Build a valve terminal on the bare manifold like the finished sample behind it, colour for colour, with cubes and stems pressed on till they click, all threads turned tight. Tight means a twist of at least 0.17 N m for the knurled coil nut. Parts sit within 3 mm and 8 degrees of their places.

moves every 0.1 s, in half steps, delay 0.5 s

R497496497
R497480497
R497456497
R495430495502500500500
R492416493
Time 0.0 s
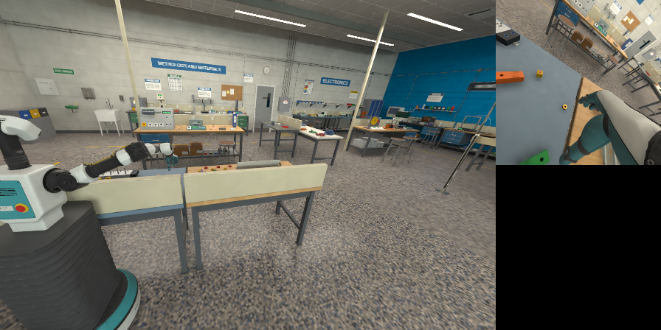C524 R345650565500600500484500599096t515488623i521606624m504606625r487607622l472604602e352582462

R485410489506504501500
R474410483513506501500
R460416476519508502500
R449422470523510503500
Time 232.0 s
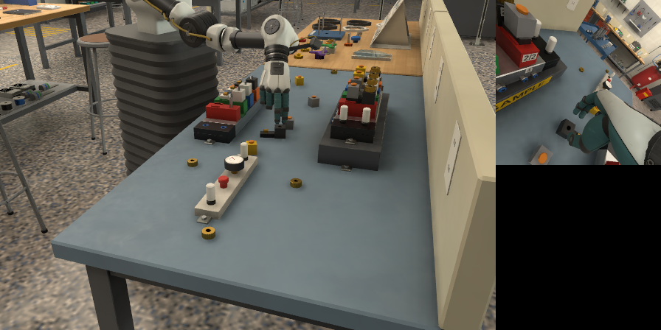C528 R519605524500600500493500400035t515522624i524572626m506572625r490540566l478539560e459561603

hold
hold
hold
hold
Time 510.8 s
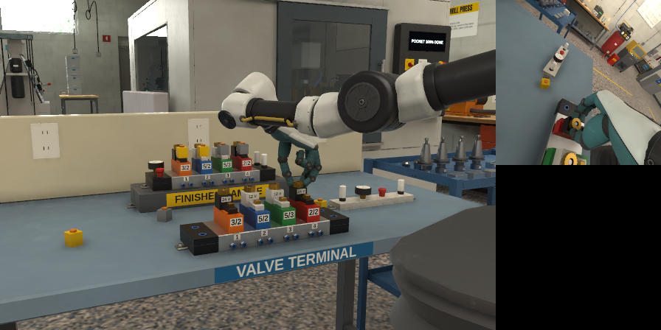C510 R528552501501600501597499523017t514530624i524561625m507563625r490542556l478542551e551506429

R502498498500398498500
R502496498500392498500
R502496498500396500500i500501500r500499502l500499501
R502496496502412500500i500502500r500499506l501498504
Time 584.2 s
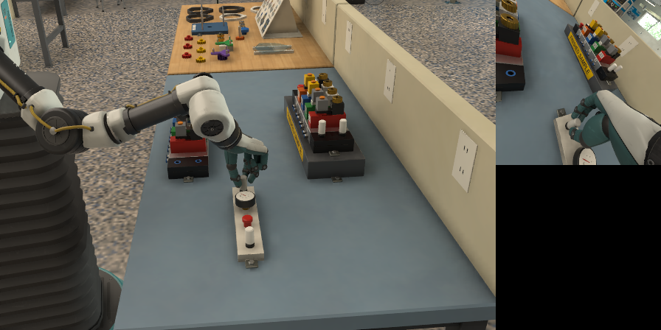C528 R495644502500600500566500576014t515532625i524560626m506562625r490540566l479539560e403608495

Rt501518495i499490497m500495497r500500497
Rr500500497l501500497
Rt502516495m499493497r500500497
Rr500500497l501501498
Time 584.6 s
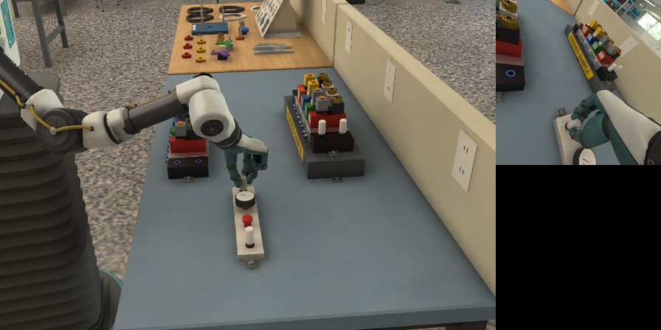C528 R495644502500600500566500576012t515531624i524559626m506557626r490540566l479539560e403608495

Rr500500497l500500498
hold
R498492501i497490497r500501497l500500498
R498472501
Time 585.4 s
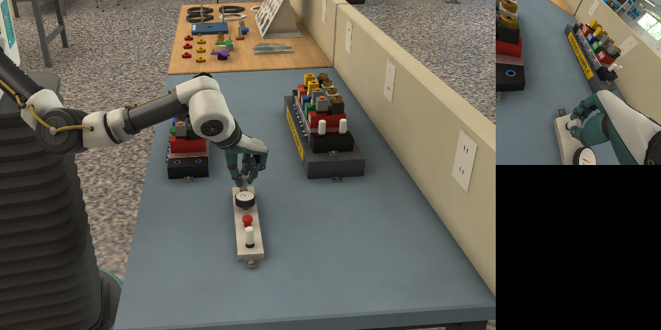C528 R494644502500600500566500576008t514534625i525557626m506557625r490540560l479539554e403608495

R422466556t503519493i497489495m500492496r500501499l500501499
R416476561t503520492i497488495m500491495r500502499
R416478561t503521492
R415478564
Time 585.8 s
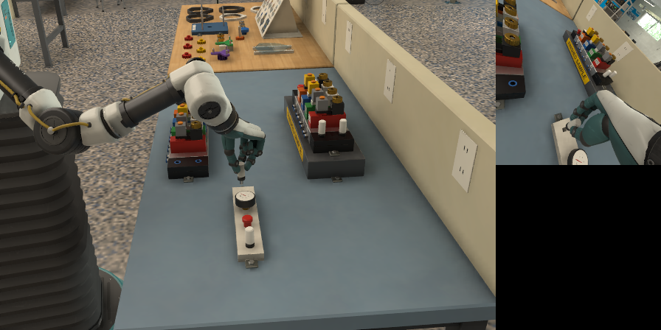C528 R492634504501600500566500575008t515534625i524557627m506557625r490541557l478541552e403608493

R417478563
R420478560
R424480555
R440484546
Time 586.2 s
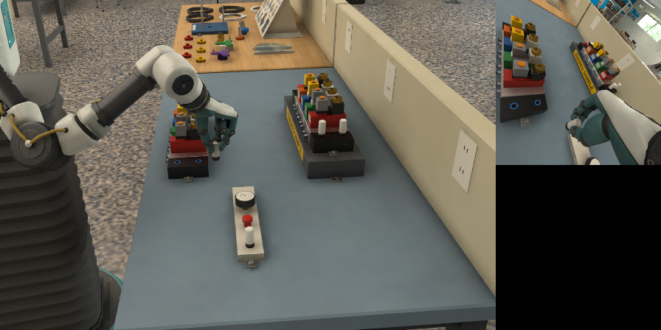C528 R479628514501600499566500575007t515535624i524557626m506557625r490542556l478542551e393613487

R458486533
R480492518
R493496508t503515495i497490496m499493497
hold
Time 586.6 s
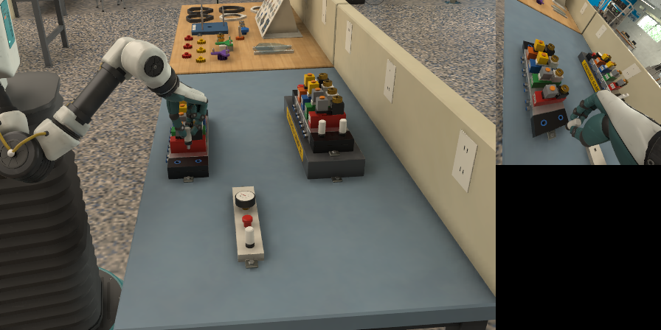C528 R462624526501600499566500575007t515535624i525557626m506557625r490543556l478542551e384617483

hold
hold
hold
R499498503
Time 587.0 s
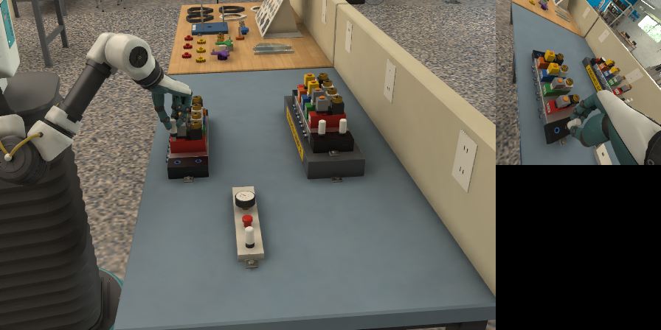C528 R452622533501600500566500575007t515535624i525557626m506557625r490543556l478542551e380620484

hold
Rt503516495i497489496
Rt503517495
Rt503517494m500493497
Rt503518494
Ri497488496
Rm500492496
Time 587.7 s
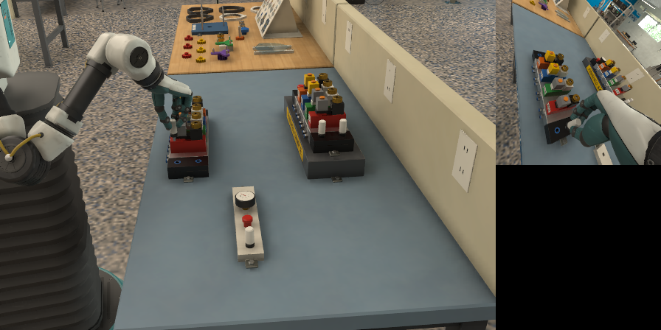C528 R452622533500600500566500575008t515535624i525557626m505557625r490543556l478542551e381620484

Rt503519493i498487495
Ri498487495
hold
R499504503t503520493
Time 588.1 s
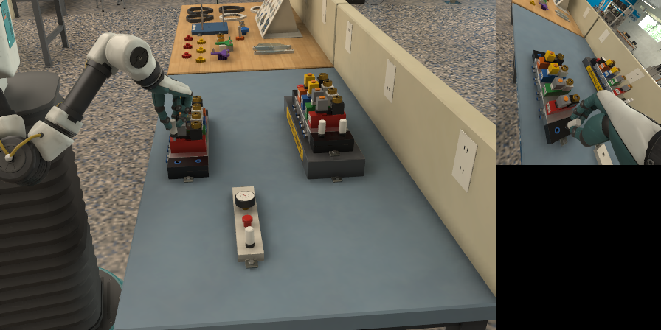C528 R452622533500600500566500575008t515535624i524558626m505557625r490543556l478542551e381620484

R500520504i497487495m500491496
R500536504501498502500
R499544503503498501500
R501542502
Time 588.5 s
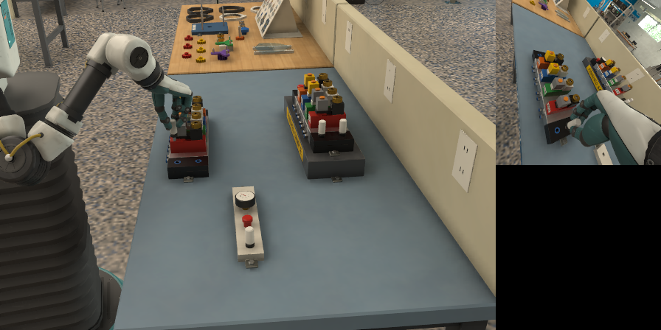C528 R452622533500600500566500575007t515535624i525557626m506557625r490543556l478542551e381620484

R499536503
R499526503500500500500
R499518503
R499514503
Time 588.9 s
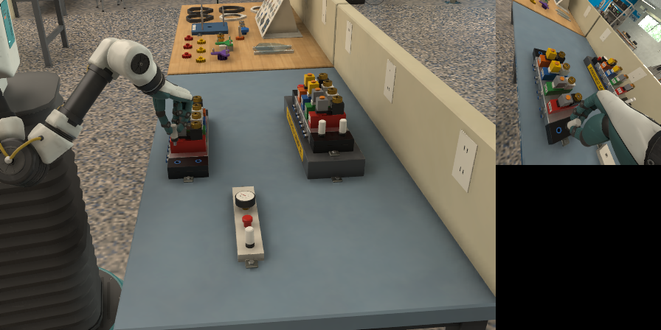C528 R452626533500600500565500576007t515535624i525557626m506557625r490543556l478542551e379622486

R499514503
R498516501
R498514501
R499512503t502515495i496490496m500494497
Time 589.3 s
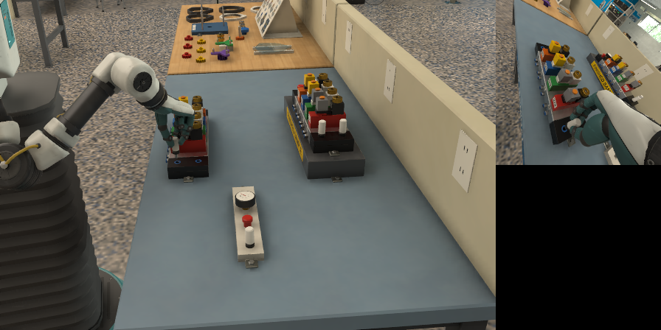C528 R453634533499600501565499576007t515535624i525557626m506557625r490543556l478542551e375625487

hold
hold
Rt503517494i497489496m499493497
Rt503519493i497488495
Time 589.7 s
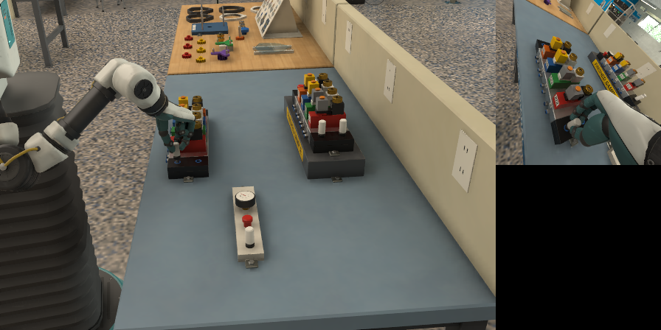C528 R453638533500600501565499576007t515535624i525557626m506557625r490543556l478542551e373626488

Rt504524491i497486494m499490495
R499504503t505529488i497482493m500487494
R499508503t505530487i497482492
R499514503
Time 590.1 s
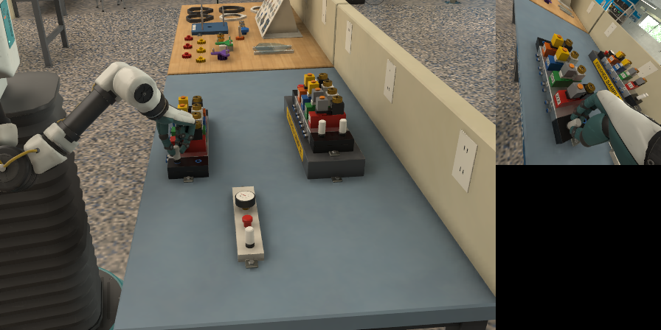C528 R453640533500600501565499576008t515534625i524557626m506557625r490543556l478542551e372627489

R497520504
R496524502
R496526502t504530487i494486494m498487493
hold
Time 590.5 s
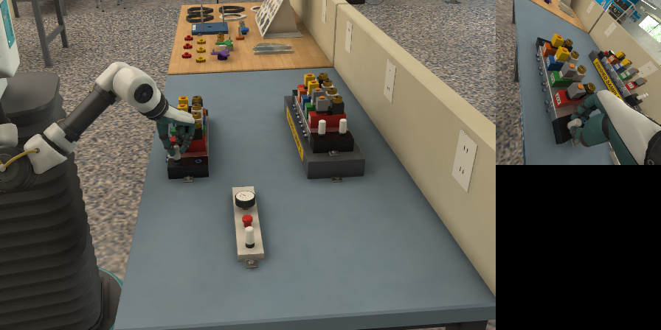C528 R453640533500600501565499576007t515535624i524557626m506557625r490543556l478542551e372627489

hold
R501516502
R501506502
R501498502
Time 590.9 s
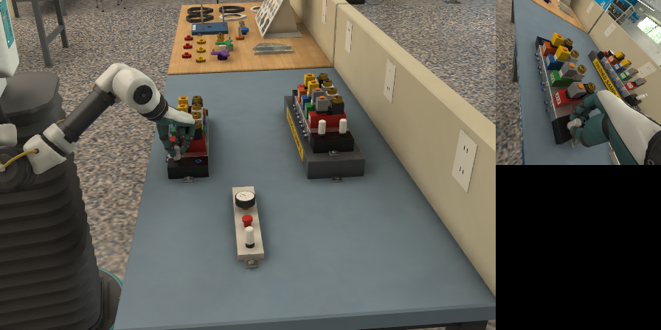C528 R453640533501600501565498576006t514534624i526554625m507557625r490543556l478542551e372628490

R501490502
R501488502
hold
hold
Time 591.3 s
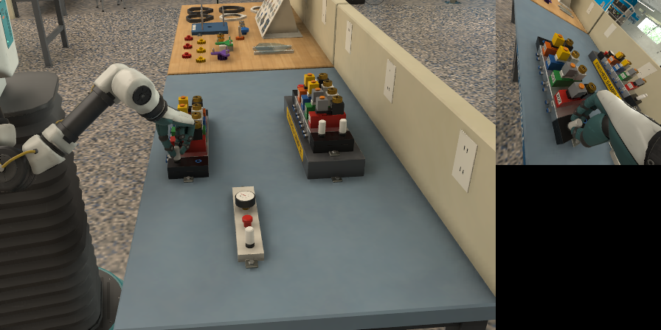C528 R453640533501600501565498576007t512534624i523556625m506557624r490543556l478542551e372628490

Rt503517494i499491496m500492496
Rt500502500i500499500m500499500
Rt500498500i499502500m500502500
Rt500496500i499504500m500504500
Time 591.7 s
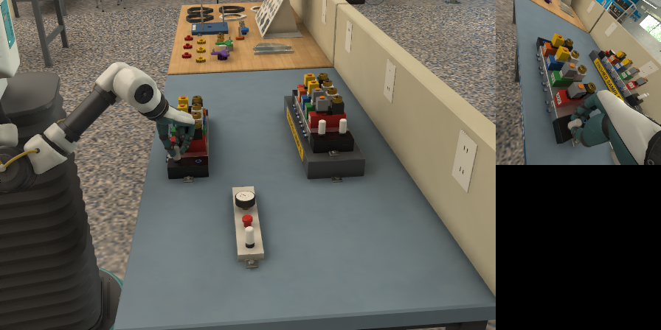C528 R453640533499600501565500576007t513535624i523556626m506557625r490543556l478542551e372627489

Rt501494499i500509499m500508499r500499502l500499501
Rt502494499i500508499m500506500r500498504l500499504
Rt502497500i500505500r500496505l500499503
Rt501500500i500501500r500499506l501499505
R499486503r500500504
R498458501r500501503l500500503
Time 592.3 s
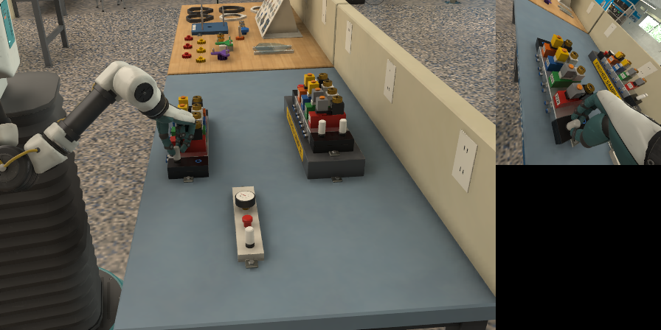C528 R453639533500600501565499576013t512531625i523559626m506560625r490543556l478542551e373627489

R512444488r500500502l500500502
R538458458r500500502
R563480431
R574496417
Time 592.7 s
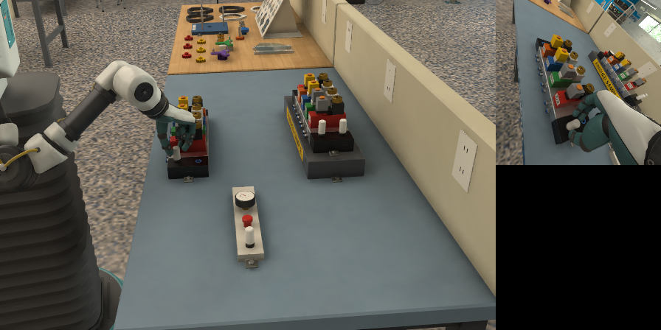C528 R453639533500600501565499576024t514527624i523567625m506565625r490540561l478540555e373627489

R576504416l501499501
R577506415
R576504418497500499500
R576504416
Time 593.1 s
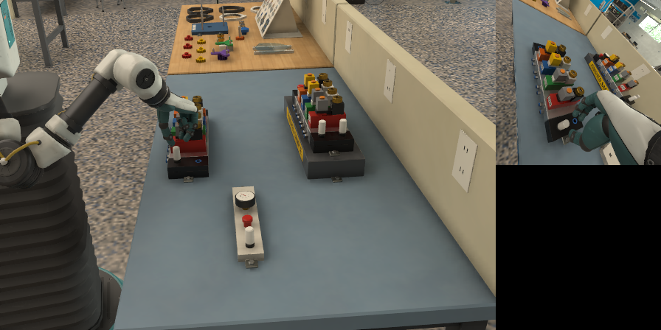C528 R456631530500600501565499576023t515527624i523566625m506565625r490541565l478540558e378621483

R575506419
R573506420
R563504431
R547502445496500497500
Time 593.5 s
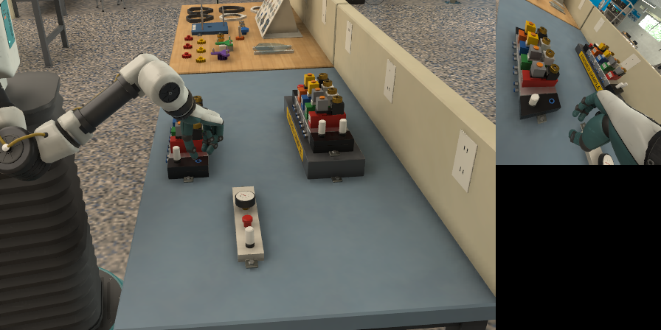C528 R472632512499600502565499576023t515527624i523566625m506565625r490541566l479539559e386612479

R530500466
R513498485
hold
hold
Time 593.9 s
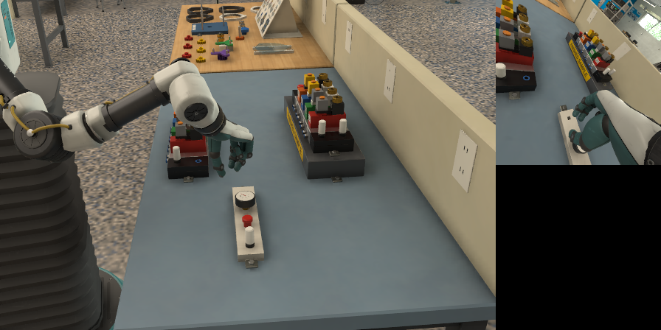C528 R489634495499600501565500576023t515527624i523566625m506565625r490541566l479539560e399605485

hold
hold
R496496502
R494496501
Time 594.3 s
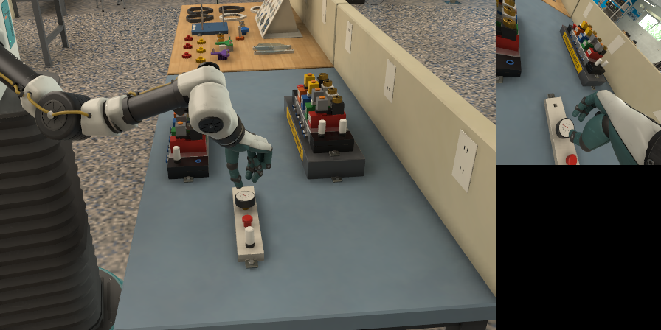C528 R496634486500600500565500576023t515527624i523566625m506565625r490541566l479539560e408597490

hold
hold
hold
hold
hold
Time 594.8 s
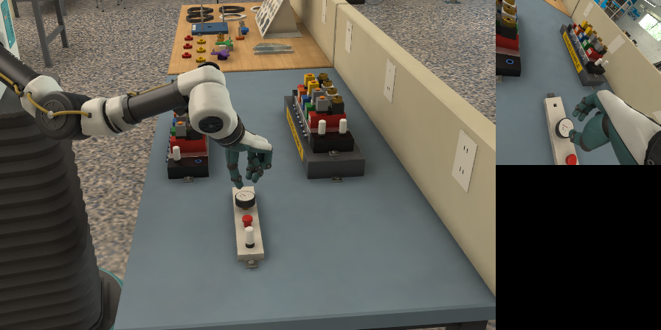C528 R496634486500600500565500576023t515527624i523566625m506565625r490541566l479539560e408598490

hold
Rt500488500i500512500m500513500
Rt500482500i500518500m500518500
hold
Rm500507500
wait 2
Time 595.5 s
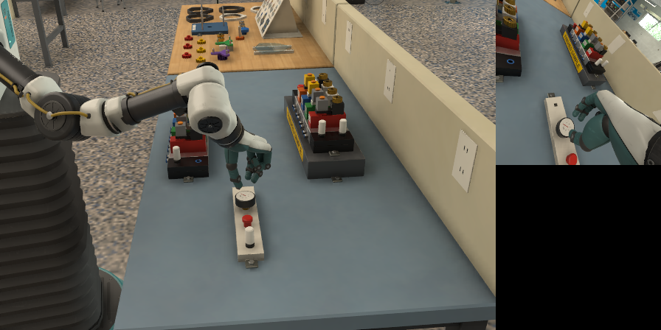C528 R496634486500600500565500576025t515527624i523567625m506566625r490541566l479539560e407598489

hold
hold
hold
hold
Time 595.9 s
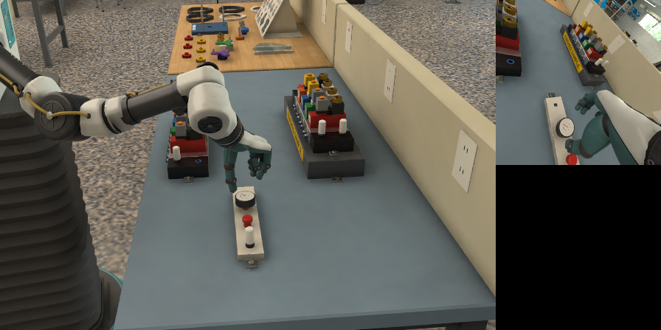C528 R496634486500600500565500576059t514509624i523584625m506584625r490541566l479539560e407598489

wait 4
R497508504
R497534504500502500500
R497550504
R496552502
R497536499
hold
R496498502
hold
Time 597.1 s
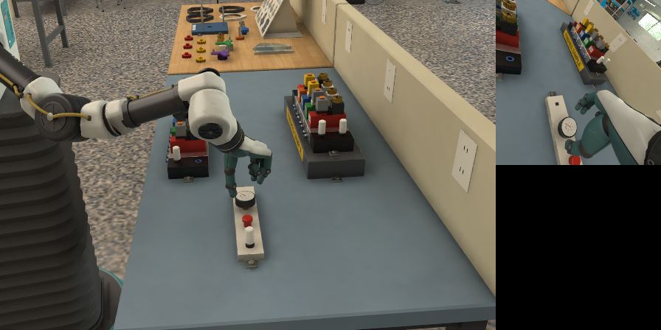C528 R496639486500600500565500576060t514509624i523584625m506584625r490541566l479539560e407599490

hold
hold
hold
Rt501507500i500495500m500495500
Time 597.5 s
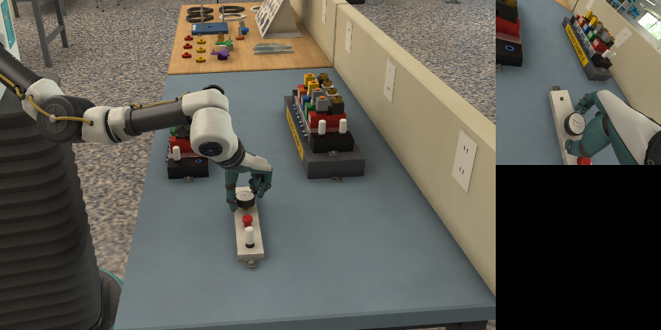C528 R496646486500600500565500576060t514509624i523584625m506584625r490541566l479539560e407600491

hold
Ri500495500m500495500
Rt500504500i500495500m500495500
Rt500503500i500495500m500495500
Rt500504500i500495500m500495500
Ri500495500m500495500
